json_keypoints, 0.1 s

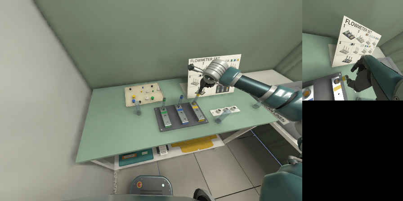R 592 -304 1040, 0 0 -100, 84 -54 0, 13, tips 15 27 124, 15 67 125, 6 43 74, -10 40 66, -21 39 60. Base. Camera 131 -3 1477, 64 1 -77, 2 -100 0
{"arm": {"points": [591.9, -304.0, 1160.1, 578.3, -295.5, 1040.1, 605.7, -313.2, 1040.2], "thumb": [14.9, 27.4, 124.0], "index": [15.1, 66.8, 125.4], "middle": [6.3, 43.3, 73.7], "ring": [-9.7, 40.2, 65.9], "little": [-21.4, 39.2, 59.5]}, "base": [0.0, 0.0, 0.000]}

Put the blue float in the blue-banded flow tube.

{"arm": {"points": [592.2, -304.2, 1162.3, 578.6, -295.6, 1042.2, 606.1, -313.3, 1042.3], "thumb": [15.1, 27.6, 124.0], "index": [15.3, 66.3, 125.3], "middle": [6.2, 43.5, 73.9], "ring": [-9.8, 40.2, 65.8], "little": [-20.7, 38.7, 59.7]}}
